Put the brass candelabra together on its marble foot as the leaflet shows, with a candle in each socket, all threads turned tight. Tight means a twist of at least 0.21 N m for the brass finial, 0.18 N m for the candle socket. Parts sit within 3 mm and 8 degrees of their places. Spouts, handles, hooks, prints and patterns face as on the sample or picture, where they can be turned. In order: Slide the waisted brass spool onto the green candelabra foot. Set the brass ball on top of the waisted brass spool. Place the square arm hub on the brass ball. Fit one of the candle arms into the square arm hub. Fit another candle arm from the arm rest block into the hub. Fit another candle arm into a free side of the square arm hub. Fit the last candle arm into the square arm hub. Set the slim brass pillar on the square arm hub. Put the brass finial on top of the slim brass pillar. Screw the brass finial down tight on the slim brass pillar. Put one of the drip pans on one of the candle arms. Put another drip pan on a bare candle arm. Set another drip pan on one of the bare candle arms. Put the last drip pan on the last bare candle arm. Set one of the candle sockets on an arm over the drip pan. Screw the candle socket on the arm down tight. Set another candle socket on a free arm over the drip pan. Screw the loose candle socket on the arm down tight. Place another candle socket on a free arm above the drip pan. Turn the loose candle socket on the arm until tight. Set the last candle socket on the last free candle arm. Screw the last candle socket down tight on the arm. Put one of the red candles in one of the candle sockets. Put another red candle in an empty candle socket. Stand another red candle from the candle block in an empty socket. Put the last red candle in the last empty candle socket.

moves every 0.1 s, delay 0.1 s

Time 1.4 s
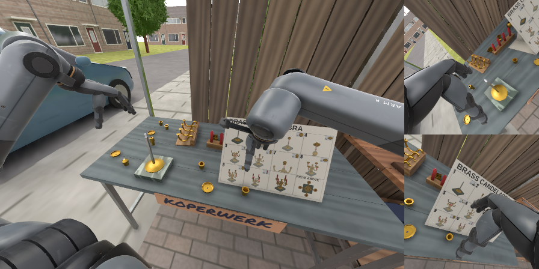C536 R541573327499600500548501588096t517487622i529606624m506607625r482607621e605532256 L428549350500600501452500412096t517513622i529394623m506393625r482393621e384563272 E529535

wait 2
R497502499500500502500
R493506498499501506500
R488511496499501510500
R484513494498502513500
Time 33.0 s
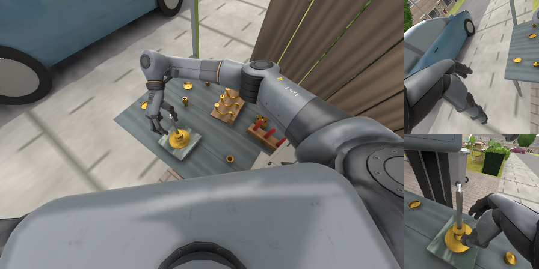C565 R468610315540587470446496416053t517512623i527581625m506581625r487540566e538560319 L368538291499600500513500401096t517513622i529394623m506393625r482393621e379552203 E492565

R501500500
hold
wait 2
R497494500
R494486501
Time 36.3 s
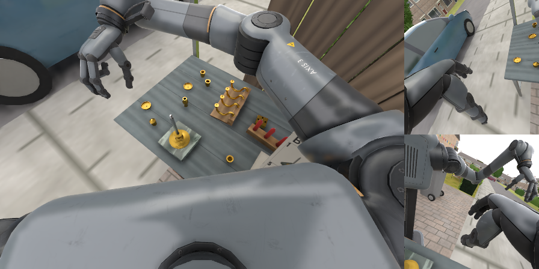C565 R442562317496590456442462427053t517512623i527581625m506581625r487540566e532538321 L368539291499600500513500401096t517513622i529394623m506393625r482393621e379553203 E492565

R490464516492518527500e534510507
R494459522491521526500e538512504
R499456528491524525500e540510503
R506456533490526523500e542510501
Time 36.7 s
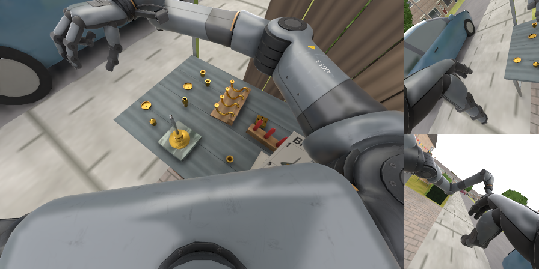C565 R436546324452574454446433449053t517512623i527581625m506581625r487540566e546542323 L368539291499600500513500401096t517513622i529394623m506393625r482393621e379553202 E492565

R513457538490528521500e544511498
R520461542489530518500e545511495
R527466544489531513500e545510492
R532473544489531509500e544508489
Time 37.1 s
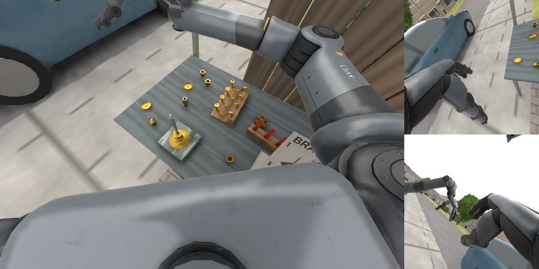C565 R439527341417549473455413481053t517512623i527581625m506581625r487540566e564545323 L368539291499600500513500401096t517513622i529394623m506393625r482393621e379552203 E492565

R536479544488531505500e542504487
R540484544488531502500e538503486
R542488541488529498500e534501485
R544492537488528495500e529498486
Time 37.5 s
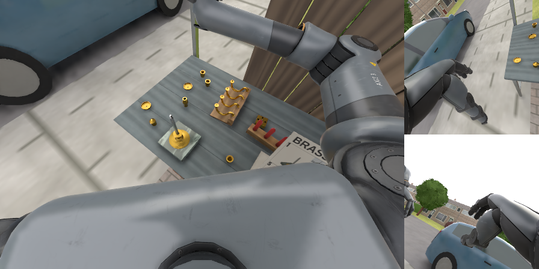C565 R454517361408540506462409516053t517512623i527581625m506581625r487540566e582547317 L368539291499600500513500401096t517513622i529394623m506393625r482393621e379553203 E492565

R545494533488526492500e526497486
R545496527489523490500e521494488
R544500517488519487500e521492487
R544501510488517486500e518492488
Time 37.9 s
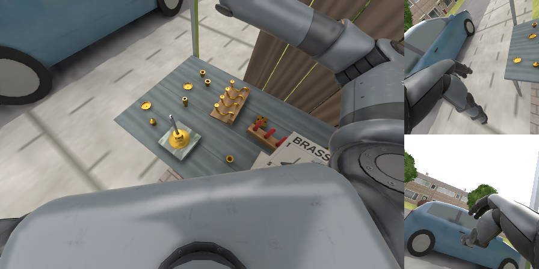C565 R474515376420552530464419545053t517512623i527581625m506581625r487540566e594545311 L368539291499600500513500401096t517513622i529394623m506393625r482393621e379553202 E492565

R541503503488514485500e514492490
R538505496489511485500e512491491
R536508489490508484500e513490490
R533508485490506484500e511491491
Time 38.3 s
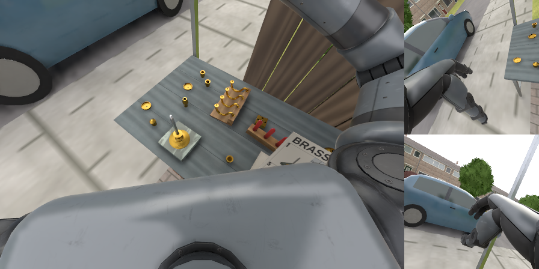C565 R492518378440573534460436566053t517512623i527581625m506581625r487540566e600542307 L368539291499600500513500401096t517513622i529394623m506393625r482393621e379553202 E492565

R530507482491504484500e509492492
R527508480492502485500e509493492
R524508480492501486500e507493493
R522507481493501487500e506494494
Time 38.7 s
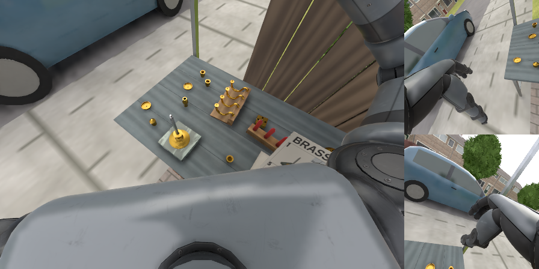C565 R506522370461588526452456576053t517512623i527581625m506581625r487540566e605539302 L368539291499600500513500401096t517513622i529394623m506393625r482393621e379553203 E492565

R518505483495500489500e504493495
R514504486496499491500e503494496
R511503489496499493500e502498498
R507502493497500495500
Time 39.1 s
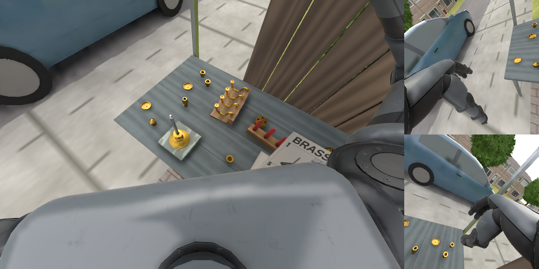C565 R515525362476595519446470579053t517512623i527581625m506581625r487540566e608537300 L368539291499600500513500401096t517513622i529394623m506393625r482393621e379553202 E492565

R503501497
hold
hold
hold
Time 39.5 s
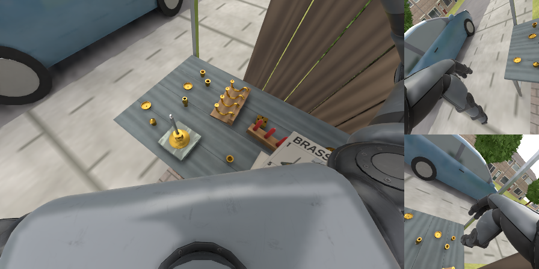C565 R517525360480597517445475579053t517512623i527581625m506581625r487540566e608536300 L368539291499600500513500401096t517513622i529394623m506393625r482393621e379552203 E492565

E493499
E470499
E438498
E410498
E398498
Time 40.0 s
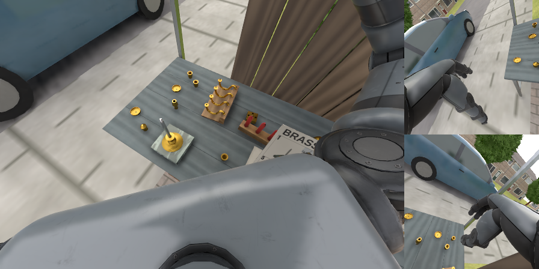C565 R498525361478597513433475570053t517512623i527581625m506581625r487540566e597536315 L361539270499600500528500404096t517513622i529394623m506393625r482393621e385553185 E484564

E407498
E436499
hold
hold
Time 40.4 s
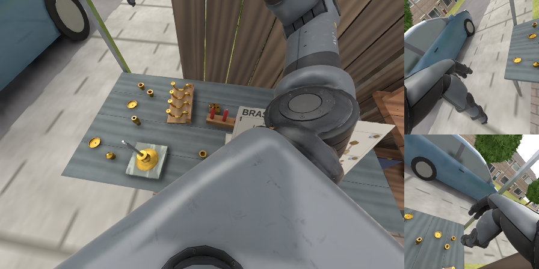C564 R453525351474597505413475542053t517512623i527581625m506581625r487540566e562536344 L357539218499600500560500420096t517513622i529394623m506393625r482393621e410553146 E463564

hold
hold
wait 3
Re508489497
Re516477493
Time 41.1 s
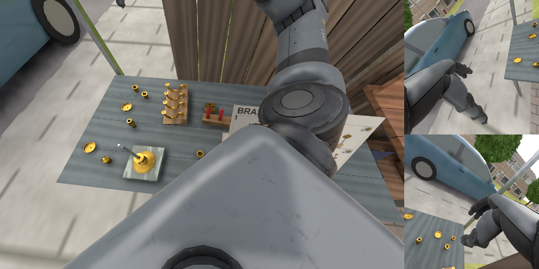C564 R449525350474597504412475539053t517512623i527581625m506581625r487540566e559536345 L357539214499600500563500422096t517513622i529394623m506393625r482393621e413553144 E461564

Re518473491
Re515473490
Re515474489
Re512476489
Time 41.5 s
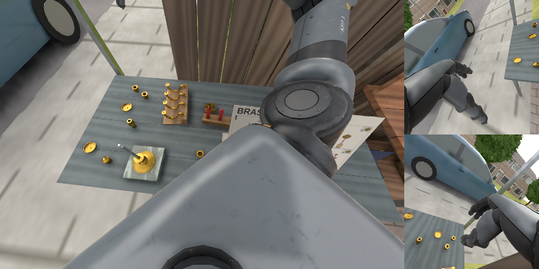C564 R449526350474597504412475539053t517512623i527581625m506581625r487540566e565526342 L357539214499600500563500422096t517513622i529394623m506393625r482393621e413553144 E461564

Re510480490
R501499500
hold
hold
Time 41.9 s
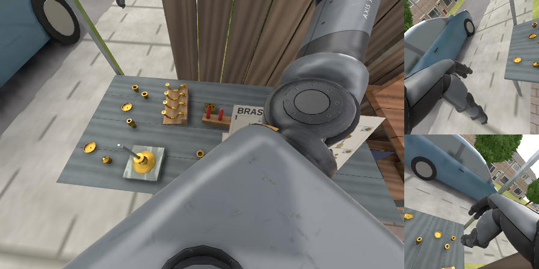C564 R449525350474597504412475540053t517512623i527581625m506581625r487540566e569518338 L357539214499600500563500422096t517513622i529394623m506393625r482393621e413553144 E461564

R502501501500499500500
R511506502498493500500t500494500i501506500m500506500
R523511503496487499500t500492500i501508500m500508500
R536518505494484499500m500507500
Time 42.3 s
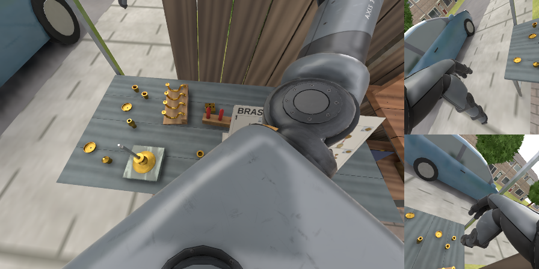C564 R451526350474597502410476536055t517511623i527582625m506582625r487540566e571518337 L357539214499600500563500422096t517513622i529394623m506393625r482393621e413553144 E461564

R544525505494484498500
R547528505495485498500
R546529505495485498500i500501500
R546529505495485498500
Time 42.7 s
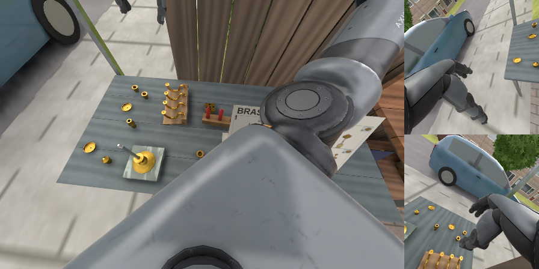C564 R468536351477597489404479516068t517504623i527589625m506589625r487540566e585515325 L357539214499600500563500422096t517513622i529394623m506393625r482393621e412553144 E461564

R546530505495486497500
R547531505496487497500
R547531505496487497500
R546531505496486496500
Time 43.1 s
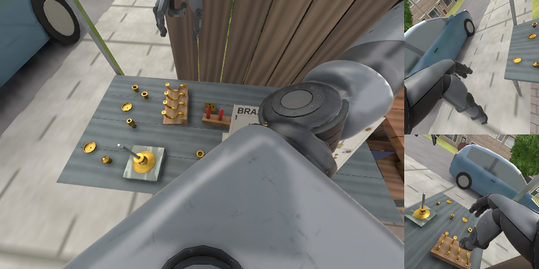C564 R488549353483596479402482498069t517504623i527589625m506589625r487540566e592511315 L357539214499600500563500422096t517513622i529394623m506393625r482393621e413553144 E461564

R546532504496486496500
R546533504496487496500
R546533504496487496500
R546532504496487495500
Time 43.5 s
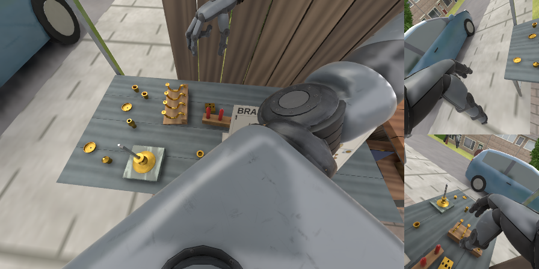C564 R508562354491595471403485480069t517504623i527589625m506589625r487540566e593510312 L357539214499600500563500422096t517513622i529394623m506393625r482393621e413553144 E461564

R546533504497487495500
R546533504497487495500
R545533504497487495500
R545533504497487495500
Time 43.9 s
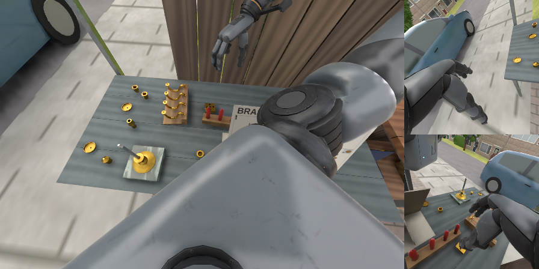C564 R527576356502594466408488463069t517504623i527589625m506589625r487540566e593511314 L357539214499600500563500422096t517513622i529394623m506393625r482393621e413553144 E461564

R544534504498487495500
R544534504498487495500
R544533503498487495500
R543533503498487495500
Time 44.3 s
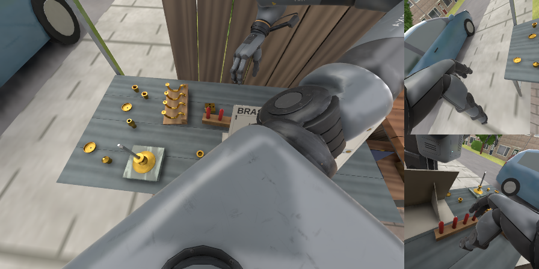C564 R547590358514593465416492446069t517504623i527589625m506589625r487540566e592515318 L357539214499600500563500422096t517513622i529394623m506393625r482393621e413553144 E461564

R542534503498486495500
R542535503499486495500
R541536503499486495500
R540536503499486494500
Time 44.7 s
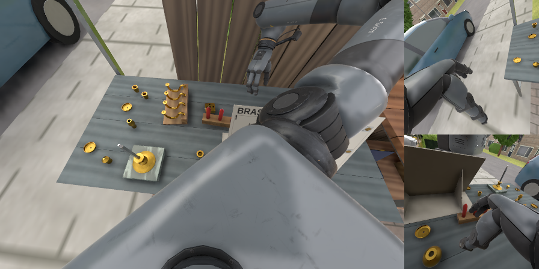C564 R566604359526590466428495431069t517504623i527589625m506589625r487540566e590521322 L357539214499600500563500422096t517513622i529394623m506393625r482393621e413553144 E461564

R536536503499485494500
R527531502500486495500
R517525501500489496500e495511507
R507514501501493497500e496505505
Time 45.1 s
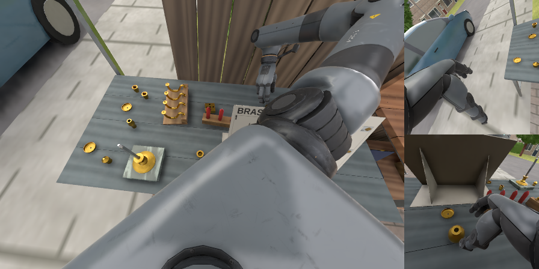C564 R581619360539587471443498418069t517504623i527589625m506589625r487540566e588529327 L357539214499600500563500422096t517513622i529394623m506393625r482393621e412553144 E461564

R501504501e498500502
hold
hold
R502508495499500501500
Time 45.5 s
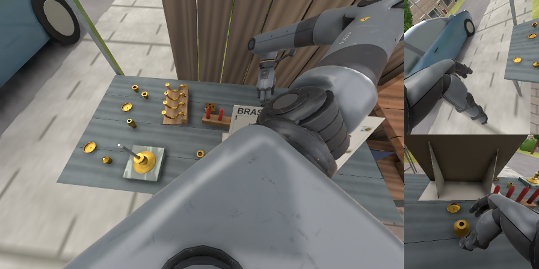C564 R583623360543587474448500414069t517504623i527589625m506589625r487540566e587530328 L357539214499600500563500422096t517513622i529394623m506393625r482393621e413553144 E461564

R505516491
R508520491
R509520493
R509519494
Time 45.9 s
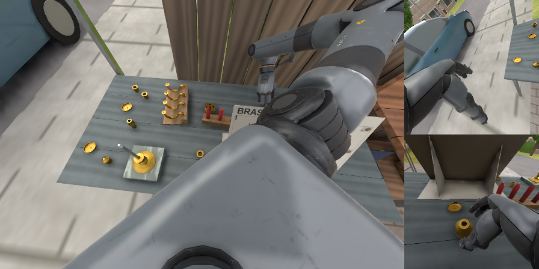C564 R585628357542587473448499414069t517504623i527589625m506589625r487540566e587532328 L357539214499600500563500422096t517513622i529394623m506393625r482393621e413553144 E461564

R508516495
R505510497
hold
R500500500
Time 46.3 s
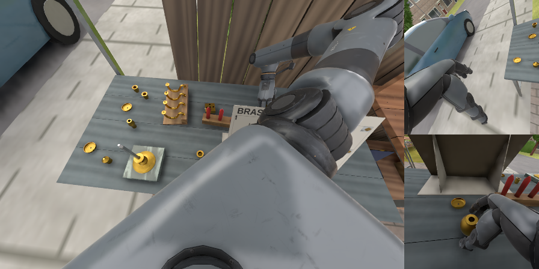C564 R588635355542587473448499414069t517504623i527589625m506589625r487540566e587535329 L357539214499600500563500422096t517513622i529394623m506393625r482393621e413553144 E461564

hold
Rt500504500i500498500m500497500
Rt500506500i500496500m500495500
Rt500506500i500496500m500495500
Rt500505500i500495500m500495500
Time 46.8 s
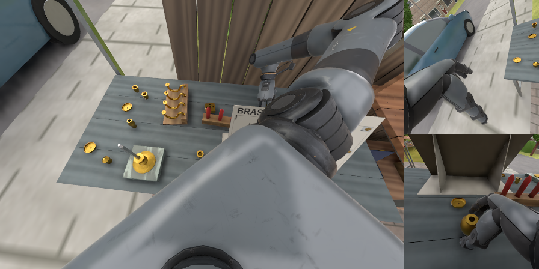C564 R588635355542587473448499414062t517508623i527587625m506586625r487540566e587535329 L357539214499600500563500422096t517513622i529394623m506393625r482393621e413553144 E461564

Rt500505500i500495500m500495500
Rt500504500i500495500m500495500
Rt500504500i500495500m500495500
Rt500504500i500495500m500495500
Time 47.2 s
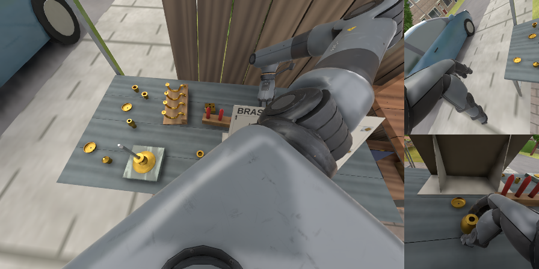C564 R588635355542587473448499414051t517513623i527581625m506580625r487540566e587535329 L357539214499600500563500422096t517513622i529394623m506393625r482393621e413553144 E461564

Rt500504500i500495500m500498500
Rt500499500i500498500m500500499
Rt500507500i500497500m500496499r500500499
Rt501516498i500494499m500492498r500500497
Rt501522496i499490498m500489498
Rr500500497
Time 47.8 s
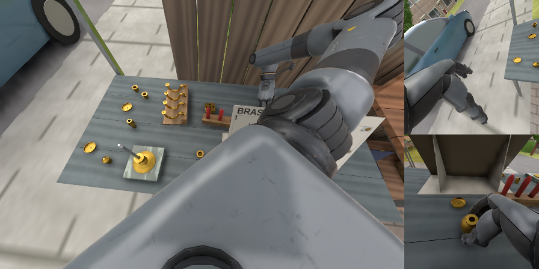C564 R588635355542587473448499414046t517515624i526577625m506578624r487540565e587535329 L357539214499600500563500422096t517513622i529394623m506393625r482393621e413553144 E461564

Rt501521496i499489498m500488497r500500497
Rt502521496r500500497
Rr500500497
R499498500
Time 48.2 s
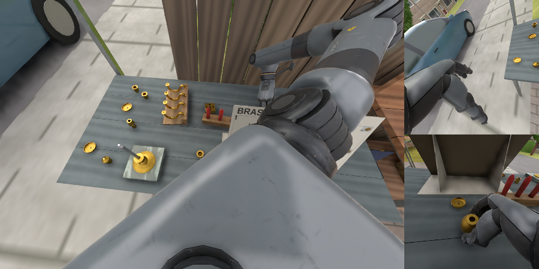C564 R588635355542587473448499414045t517516623i526577624m506577624r487540561e587535329 L357539214499600500563500422096t517513622i529394623m506393625r482393621e413553144 E461564

R498488500r500501497
R494475500
R485462499
R476454498500499500500r500501499
